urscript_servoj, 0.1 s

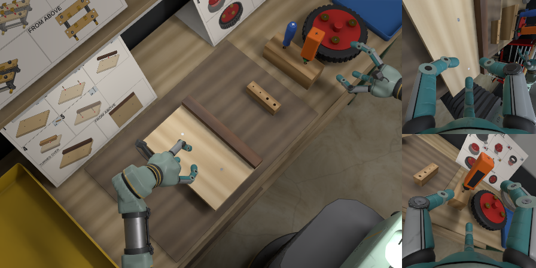R joints 107 107 -102 141 -147 48 -54, 433 -429 184, 92 6 -38, 7 -100 1, 105, tips 0 -40 146, 61 35 147, -62 36 147. L joints 86 36 -72 78 -89 89 -55, 582 89 154, 0 -71 -71, 35 -66 66, 45, tips 0 30 146, 26 -15 146, -26 -15 146. Torso joints 266. Base. Camera 270 342 1345, 26 -26 -93, -71 -70 0
servoj([1.8731, 1.8650, -1.7798, 2.4588, -2.5725, 0.8456, -0.9354]) # right
rq_move(66) # right
set_thumb([0.000, -0.040, 0.146]) # right
set_index([0.061, 0.035, 0.147]) # right
set_middle([-0.062, 0.036, 0.147]) # right
servoj([1.4937, 0.6290, -1.2483, 1.3592, -1.5611, 1.5477, -0.9649]) # left
rq_move(175) # left
set_thumb([0.000, 0.030, 0.146]) # left
set_index([0.026, -0.015, 0.146]) # left
set_middle([-0.026, -0.015, 0.146]) # left
set_torso([0.266])
set_base([0.000, 0.000, 0.0000])

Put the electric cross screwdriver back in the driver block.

halt
